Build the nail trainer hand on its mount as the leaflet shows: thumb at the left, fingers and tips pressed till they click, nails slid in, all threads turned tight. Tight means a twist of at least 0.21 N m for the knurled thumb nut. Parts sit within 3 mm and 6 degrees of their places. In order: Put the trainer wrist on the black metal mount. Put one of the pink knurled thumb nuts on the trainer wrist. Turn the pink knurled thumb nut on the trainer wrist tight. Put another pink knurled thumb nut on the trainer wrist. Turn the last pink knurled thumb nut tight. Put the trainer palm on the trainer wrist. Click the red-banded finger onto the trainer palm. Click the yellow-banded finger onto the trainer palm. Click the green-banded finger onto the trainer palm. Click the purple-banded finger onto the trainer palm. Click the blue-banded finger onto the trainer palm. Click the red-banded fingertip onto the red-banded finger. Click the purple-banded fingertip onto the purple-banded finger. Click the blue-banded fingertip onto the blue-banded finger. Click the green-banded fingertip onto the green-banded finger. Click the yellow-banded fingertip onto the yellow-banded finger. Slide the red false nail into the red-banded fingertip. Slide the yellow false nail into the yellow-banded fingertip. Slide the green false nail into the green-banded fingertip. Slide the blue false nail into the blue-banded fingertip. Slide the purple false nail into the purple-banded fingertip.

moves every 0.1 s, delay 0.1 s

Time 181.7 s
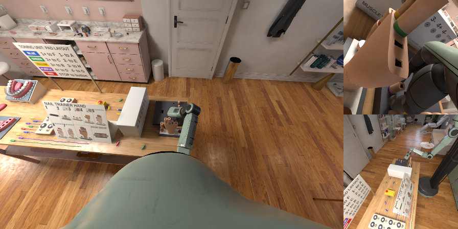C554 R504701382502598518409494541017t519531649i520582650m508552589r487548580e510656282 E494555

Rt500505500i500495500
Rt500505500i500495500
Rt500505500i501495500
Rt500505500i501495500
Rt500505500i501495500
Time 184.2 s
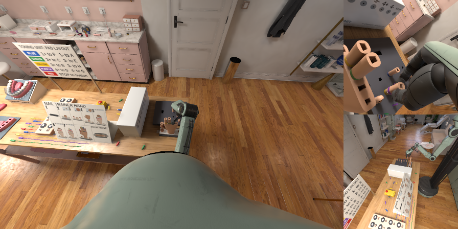C554 R512675377513598513457494590000t519543648i521572650m508554576r487552567e506660270 E494555

R500486491499518500500
R499487490499518499500
R497487490500517499500
R496487490500517500500
R496488489500518500500
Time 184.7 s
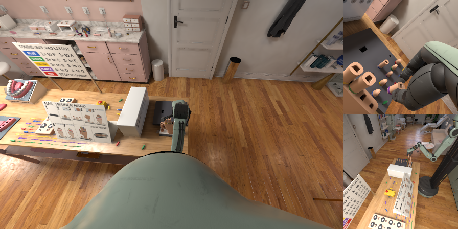C554 R512668371517598508490494599000t519543648i521572650m508554576r487552567e503661267 E494555

R496489489500518499500
R495489489499517499500
R494490488499517500500
R494493488499516500500
R495499489499512500500
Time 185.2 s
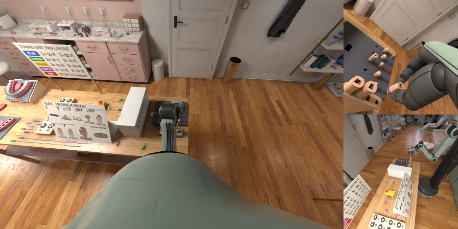C554 R510661365518598502524494597000t519543648i521572650m508554576r487552567e499661267 E494555

R497505491499508500500
R498514494499504500500
R499519498t506530487i506470487m500501499
R500513499t505523491i504477491
R500504500t503516495i503484495m500501498r500501499
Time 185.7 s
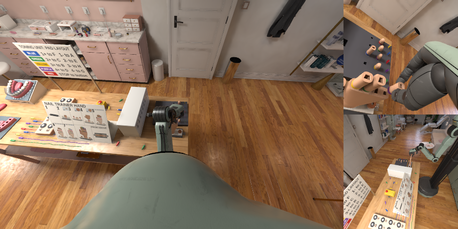C554 R508666361518598498538495593001t520543648i521572650m508554576r487552567e498662263 E494555

Rt501515495i502485495m500500499
hold
Rm500500501r500499501
R501500500500496500500t500516495i503483494
R501500499500492501500t500517495i503482494
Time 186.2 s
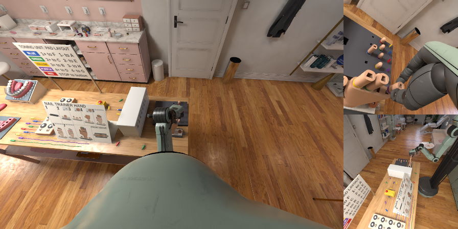C554 R508667360518598498537495593002t522543648i521573650m508554574r487552566e498662263 E494555

R501502499t500518494
R501504500t501522492i504478492
R500506500t501523491i504476490
R499507500t501524491
Ri504475490
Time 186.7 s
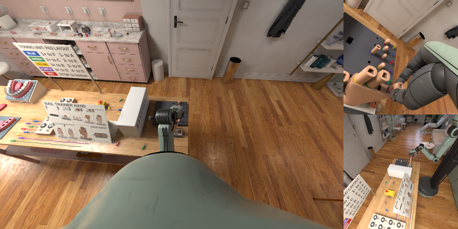C554 R509669360517598500531495595001t521543648i521572650m508555575r487552567e499662260 E494555

Rt502525490i505475490
Ri505474489
Rt502526490i505473489
Rt501526489i502472488
Rt502527489
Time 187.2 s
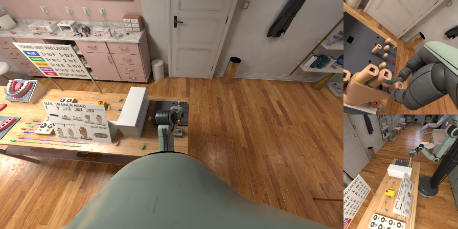C554 R508670360517598500531495595001t521543648i525572650m508555575r487552567e499662260 E494555

Rt502529488i499470486
Rt502532486i497467484
R500501500500501500500
R500500500500505500500t506532486i503467484
R500502500500507500500
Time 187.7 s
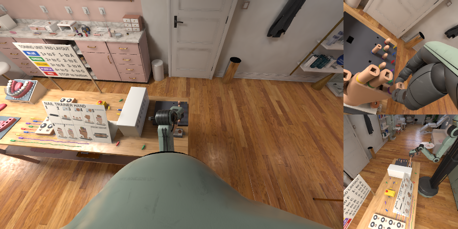C554 R508670360517598500532495595001t519543648i523572650m508555575r487552567e499662259 E494555

R501506501500506500500
R501509501500504500500
R500512500499504500500
R500513500499504500500
Rt505533486
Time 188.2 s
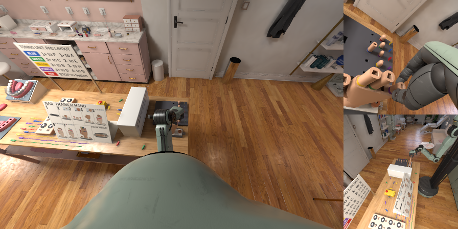C554 R509671361517599499541494591001t519544648i522572650m508555575r487552567e499662261 E494555

R500510500498499500500
R500506500498496500500
R500502500499495500500
R500499500499496500500
R500499500499497500500
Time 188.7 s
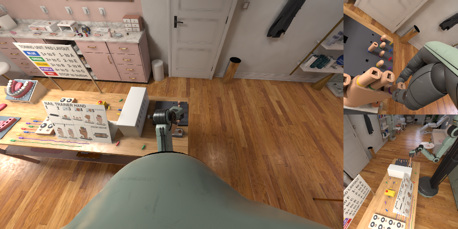C554 R508671361517599499539494592001t518544648i522572650m508555575r487552567e499662260 E494555

R500499500
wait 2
R501500500
R501501500t503526490i504475490
Rt501509497i501491497
Rt499500500i499500500
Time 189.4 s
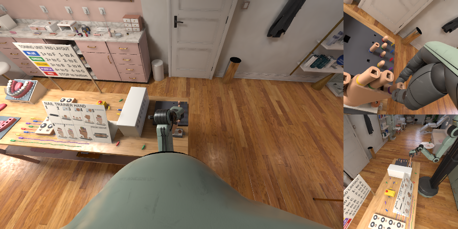C554 R509670360517599499537495593001t520543648i523572650m508555575r487552567e499662260 E494555

Rt499499500i499501500
Ri499500500
R500501500t500499500i500500499
Rt500498499i499502499
Rt500491500i499507500m500498503r500499503
Rt501490500i498510500m500499507r500499506
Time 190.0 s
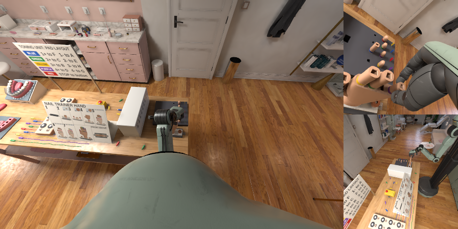C554 R508671360517599498537495593005t519540648i522575650m508555575r487552567e499662260 E494555

Rt500494500i498505500m500500507r500499506
R500498500t500498500i499500500m500500507r500499507
R500487500m500500504r500499506
R500476501500498500500t500499500i500499500r500498505
R502476505500494499500m500500503
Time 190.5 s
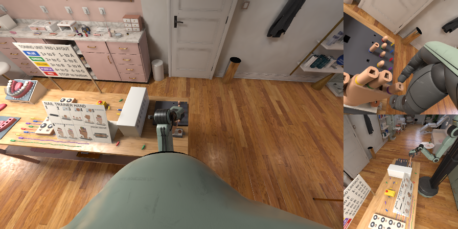C554 R509668360517599499537495593017t519531648i520582650m508553585r487550577e499662261 E494555

R503481510500489499500
R503489514499485499500
R503496517499483498500m499500502
R502501518500482498500
R501504517500481499500m500500502
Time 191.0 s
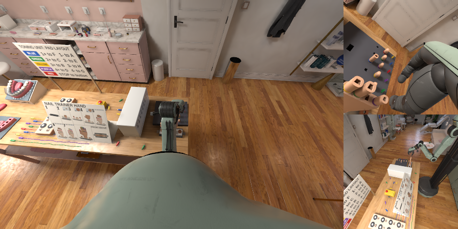C554 R510660366520598502515495599017t519531648i520582650m508553588r487548579e500661270 E494555

R500507517501481499500
R499509516501482499500
R499510515501482498500
R499510516501482498500
R498510515501482499500
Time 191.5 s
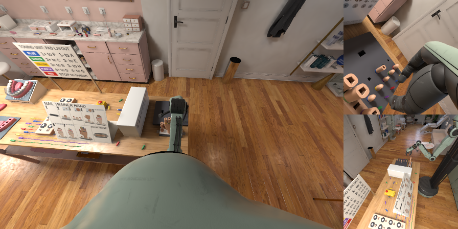C554 R510664376521597509479495598017t519531648i520582650m508553590r487548579e503660274 E494555

R499511514501481499500
R499511514501481499500
R499511514501482499500
R498511514502482499500
R498512514502482499500
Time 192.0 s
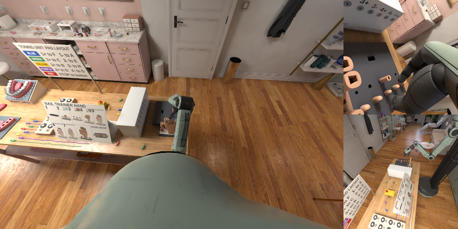C554 R509670385519597518446495584017t519531648i520582650m508553590r487548579e506658279 E494555

R498511514502482499500
R499511513501482500500
R499511514501482500500
R498512514502481499500
R498511513502481499500
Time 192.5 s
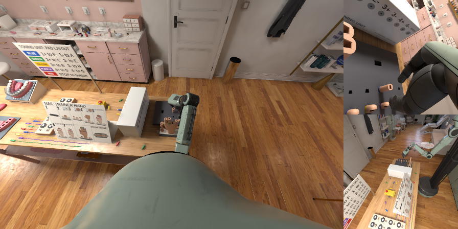C554 R508676393513596526420495560017t519531648i520582650m508553590r487548579e510655287 E494555

R498511513502482500500
R498511513502482500500
R499511514502482500500
R499512514501482500500
R499514513501483500500
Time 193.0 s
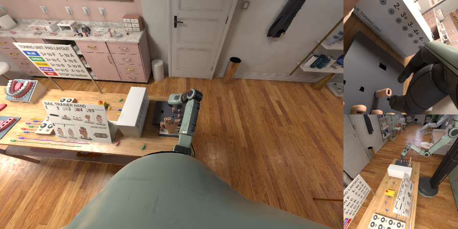C554 R506682401503594533404494527017t519531648i520582650m508553590r487548579e514649298 E494555

R499517511502487500500
R499521508501492500500
R499525504
R499526501500499500500
R500516500
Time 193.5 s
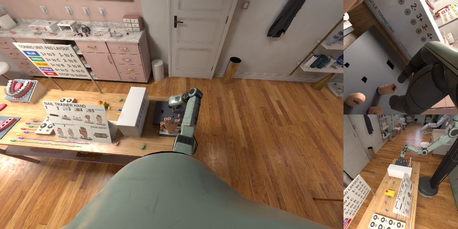C554 R505693406496594534400493507017t519531648i520582650m508553590r487548579e516642307 E494555

R500504500
hold
R500500499
hold
R500500500501500500500
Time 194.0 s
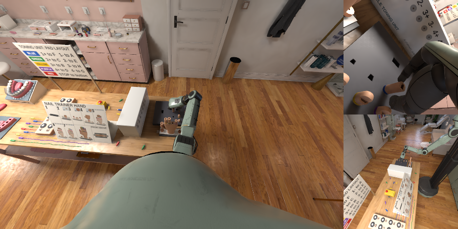C554 R505698406496594534400493506017t519531648i520582650m508553590r487548579e516642307 E494555

R499500499t500501500i500499500
Rt500504500i500496500
hold
Rt500504500i500495500
Rt500503500i500495500
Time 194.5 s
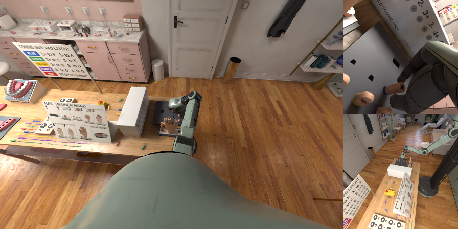C554 R505698406496594535400493506013t519534648i520579650m508553590r487548579e516643306 E494555

Rt500503500i501495500
Rt500503500i501495500
Rt500503500i501495500
Rt500504500i499500500
Rt501511497i502489496m500500498r500500499
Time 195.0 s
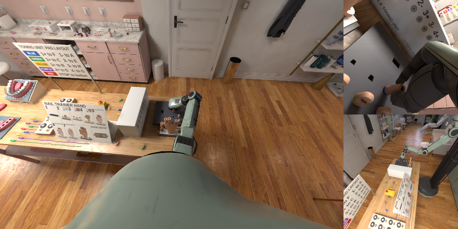C554 R505698406496594535400493506006t520538649i521572650m508553590r487548579e516643306 E494555

Rt502523492i504476490m500499496r500500497
Rt504532486i507466484r500500496
R500498500i506468485m500500496r500500496
R500487499500501499500t504532487i506467485m500500496r500500497
R500477498500502499500t504531487m500500496r500500497
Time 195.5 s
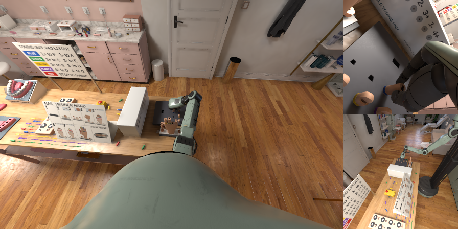C554 R505697406496594535400493506002t519541648i521571650m508552585r487548575e516643306 E494555

R500475494500507500500i506467484m500500496r500501497
R500479489500512500500
R499482486500515500500m500500496r500501497
R498484485500517500500
R498486484500518500500t506532487m500501497r500501497
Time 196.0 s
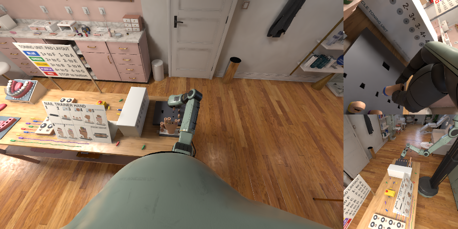C554 R505685402503594535403494523002t518540648i521570650m508553579r487549571e513649298 E494555

R497487484500518500500
R497486484500519500500
R497486483500519500500m500501499r500502499
R497487483500518500500
R497487484500518500500
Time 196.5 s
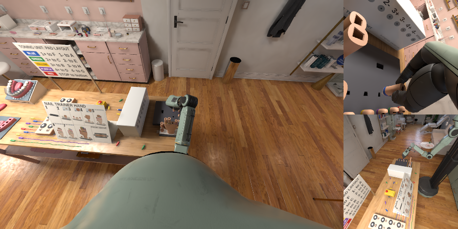C554 R504677392515594532417494556002t518540648i521570650m508554576r487551568e508656283 E494555

R497487484500518500500
R497487484500518500500
R497488483500518500500t507532487i506468485
R497488483500518500500
R497487484500518500500
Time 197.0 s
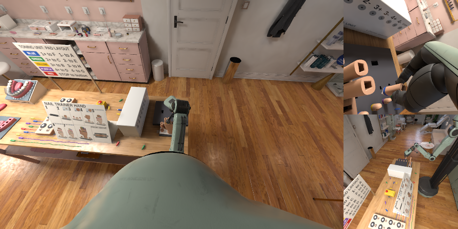C554 R503670383524594525442493581003t518540648i521570650m508554576r487552567e503660273 E494555

R497487484499518500500
R498487484499518499500
R498488483500518499500
R498488483500518500500
R498488484499518500500
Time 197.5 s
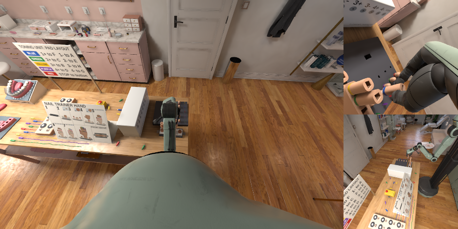C554 R502663373531594516473493596003t519541648i522570650m508554576r487552567e500661267 E494555

R498489484499518500500
R498491483500517499500t507532486
R499496484499512499500
R500503486499508500500
R501512492499504500500
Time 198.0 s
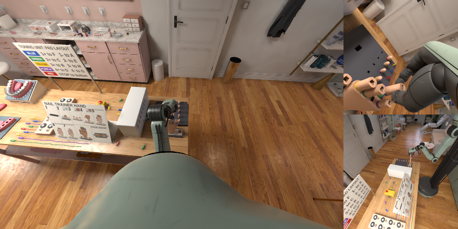C554 R502658363534594505504493600003t519541648i522571650m508554576r487552567e497661266 E494555

R501518497
R500513500
hold
hold
Rt508532487
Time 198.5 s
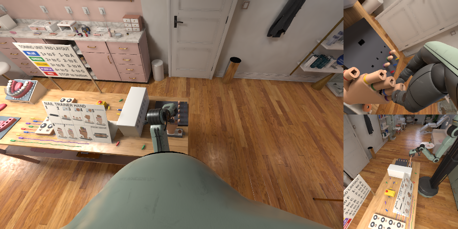C554 R502664361534594503507494600003t519541648i522571650m508554576r487552567e497662261 E494555

R500500500500502500500
R500500501501508500500
R500501502501513499500
R500503501500510499500
R499505500500504500500
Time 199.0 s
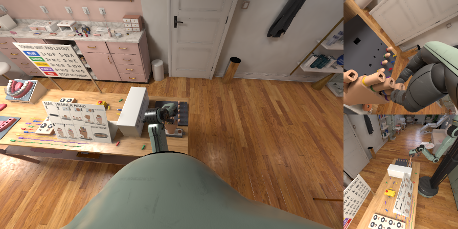C554 R502664361535594500518493598003t521540648i522570650m508554576r487552567e496662263 E494555

R500506500
R501507499
R500507500
R500507500
hold
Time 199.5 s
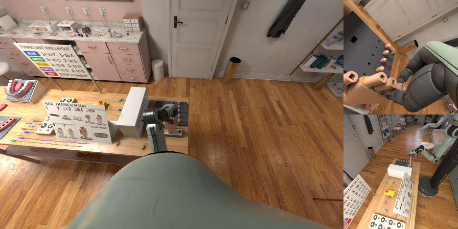C554 R502665362535594500522492597003t520541648i522571650m508554576r487552567e496662264 E494555

R501507500
hold
R501504500
R500501500
R500498500
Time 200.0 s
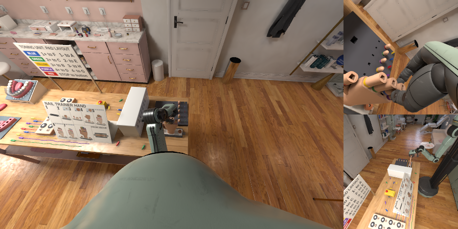C554 R502665362535594500522492597003t520541648i522571650m508554576r487552567e496662264 E494555

R501496500
R501496500500499500500
hold
hold
hold
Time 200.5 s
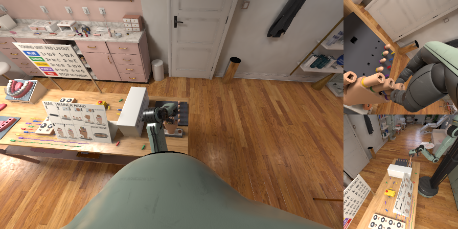C554 R502664361535594500521492597003t521540648i522570650m508554576r487552567e496662264 E494555

R500500500497498500500
R500501500495496500500
R500503500497496500500
R500505500
R500506500500500500500
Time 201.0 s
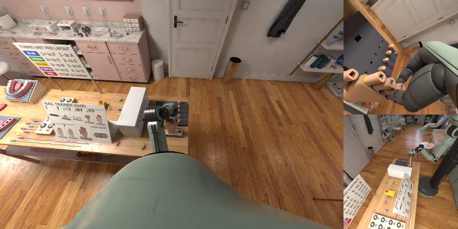C554 R502664361535594497517497599003t521540648i522571650m508554576r487552567e496661265 E494555

R500506500
R500504500
hold
hold
hold
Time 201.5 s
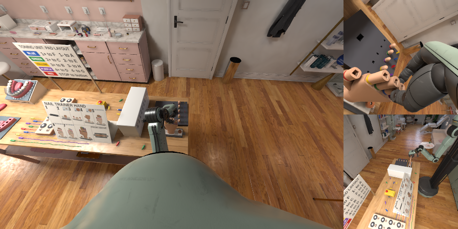C554 R502667361535594497517497599003t521540648i522571650m508554576r487552567e496662264 E494555

R500500500500499500500
R500502500500498500500
R500505500500500500500
R500507500
R500510500500502500500
R500513500499503500500
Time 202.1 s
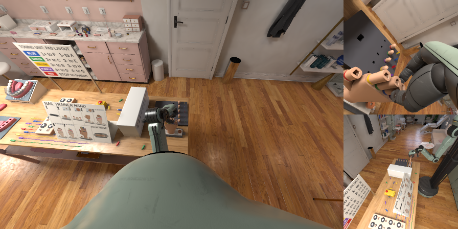C554 R502668362535594498516496599003t521541648i522571650m508554576r487552567e497662263 E494555

R500513500
Rt504532486
R500508499499499500500
R501504499499497500500
R501501500498497500500
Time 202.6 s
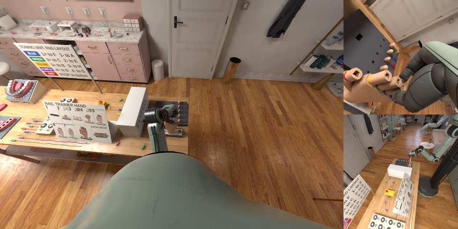C554 R502668362535594498518496598002t519541648i522571650m508554576r487552567e496662264 E494555

R500498499499498500500
hold
hold
R500500500
R500501500t502524491i504475489
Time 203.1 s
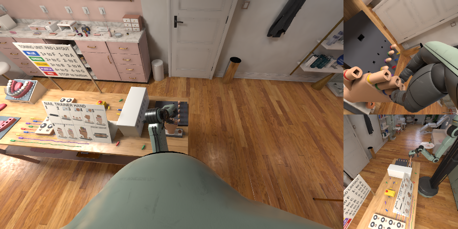C554 R502667361536593498515496599003t520541648i522571650m508554576r487552567e497662262 E494555

Rt500508497i501491497
Rt500499500i499500500
Ri499500500
Ri500501500
Rt501500500
Rt500498500i500502500
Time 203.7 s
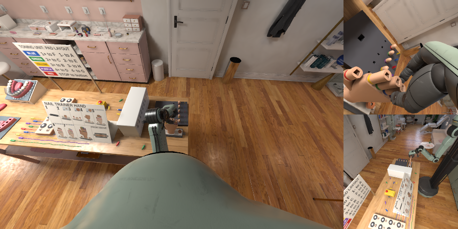C554 R502668361536593498515496599007t520538648i522573650m508554576r487552567e497662263 E494555

Rt500493500i499507499m500498503r500498503
Rt500492500i499509499m500499504r500497507
Rt500495500i499506500m500499509r500497508
R500498500m500499509r500499507
R501488500m499500507r500500505
R501477502500499500500m499500504
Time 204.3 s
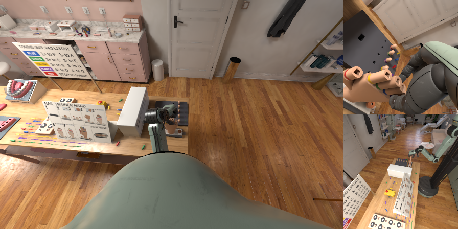C554 R502667361536593498515497599017t520531648i521582650m508552585r487549576e497662263 E494555

R503477508500496500500r500500502
R505484514499492499500m500500502
R507493520500488498500
R508500525501484497500
R508504527501482497500
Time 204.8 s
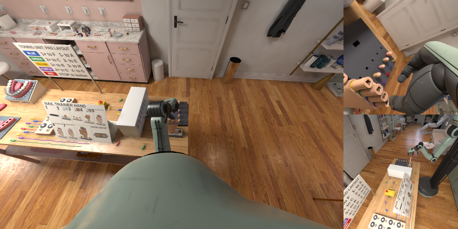C554 R504658367537593502503497600017t520531648i521582650m508552589r487549579e497660271 E494555

R507507527501482498500
R507509527502482498500
R507509527502481498500
R507510526502481498500
R506511526503482498500
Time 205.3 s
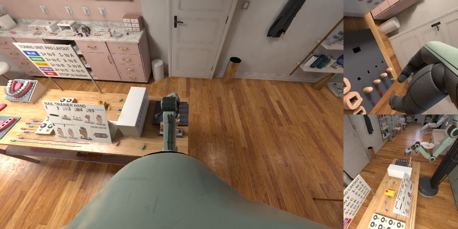C554 R508662383539591516469496595017t520531648i521582650m508552590r487549579e500659276 E494555

R506512526503482498500
R506513526503481498500
R506513526503481499500
R506513525503482499500
R507513525503482499500
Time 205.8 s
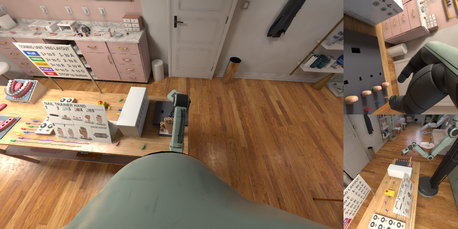C554 R512668398534588533438495578017t520531648i521582650m508552590r487549579e505657283 E494555

R506514525503481499500
R506514525503482499500
R506515524503482499500
R506515524503481500500
R507515523503482500500
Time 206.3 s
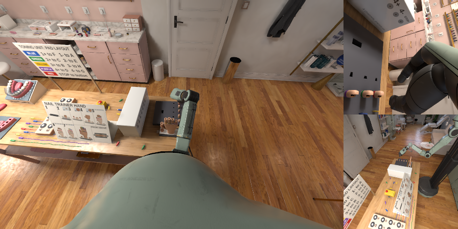C554 R514676412522586547415494552017t520531648i521582650m508552590r487549579e511651294 E494555

R506516522503483500500
R506517521502483500500
R505517517502485500500
R504516513502487500500
R503516511502488500500
